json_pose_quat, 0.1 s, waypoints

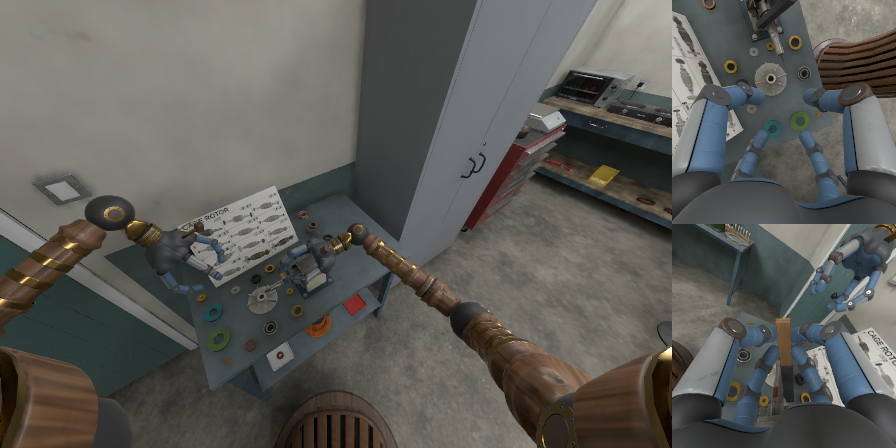R 507 168 244, -46 87 -20, 88 40 -25, 25, tips 0 -23 176, 22 2 175, 5 21 175, -20 -1 175. L 492 399 284, 0 -42 -91, -47 -80 37, 79, tips 0 49 179, 50 0 179, 0 -50 179, -49 0 179. Base. Head 0 46. Camera 116 3 895, 69 0 -72, 0 -100 0
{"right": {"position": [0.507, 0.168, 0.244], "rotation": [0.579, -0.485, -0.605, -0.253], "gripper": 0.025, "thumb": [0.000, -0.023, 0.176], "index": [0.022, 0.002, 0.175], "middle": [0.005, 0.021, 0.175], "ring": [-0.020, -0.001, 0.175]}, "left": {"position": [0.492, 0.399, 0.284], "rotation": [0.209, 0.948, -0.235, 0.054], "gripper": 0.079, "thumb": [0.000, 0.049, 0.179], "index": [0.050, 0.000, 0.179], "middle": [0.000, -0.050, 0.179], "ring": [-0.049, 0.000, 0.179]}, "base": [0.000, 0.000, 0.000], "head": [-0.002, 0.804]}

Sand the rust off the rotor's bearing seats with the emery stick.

{"right": {"position": [0.510, 0.171, 0.256], "rotation": [0.586, -0.502, -0.592, -0.234], "gripper": 0.008, "thumb": [0.002, -0.014, 0.171], "index": [0.008, -0.012, 0.168], "middle": [-0.011, 0.007, 0.167], "ring": [-0.009, 0.012, 0.168]}, "left": {"rotation": [0.207, 0.948, -0.236, 0.052], "gripper": 0.080, "thumb": [0.000, 0.050, 0.179], "ring": [-0.050, 0.000, 0.179]}, "head": [-0.004, 0.807]}
